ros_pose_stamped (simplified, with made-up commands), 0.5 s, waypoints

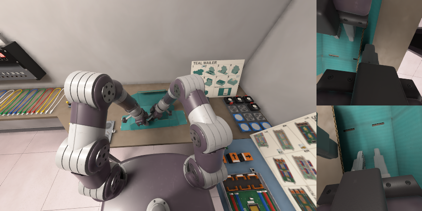R 424 19 870, -2 55 -84, 100 3 0, 24. L 361 43 906, 0 -28 -96, -100 -5 1, 0. Base. Head -5 52. Camera 14 -8 1543, 61 -5 -79, -9 -100 0
right_pose: {position: {x: 0.4244, y: 0.0188, z: 0.8703}, orientation: {x: -0.667, y: -0.688, z: -0.200, w: 0.205}}
right_gripper: {position: 0.0238}
left_pose: {position: {x: 0.3609, y: 0.0435, z: 0.9055}, orientation: {x: 0.716, y: -0.683, z: 0.099, w: 0.100}}
left_gripper: {position: 0.0000}
base: {forward: 0.0000, left: 0.0000, turn_left: 0.000}
head: {pan: -0.086, tilt: 0.907}

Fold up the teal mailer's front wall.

right_pose: {position: {x: 0.4218, y: 0.0199, z: 0.8609}, orientation: {x: -0.668, y: -0.688, z: -0.194, w: 0.206}}
right_gripper: {position: 0.0251}
left_pose: {position: {x: 0.3225, y: 0.0611, z: 0.9067}, orientation: {x: 0.718, y: -0.682, z: 0.100, w: 0.097}}
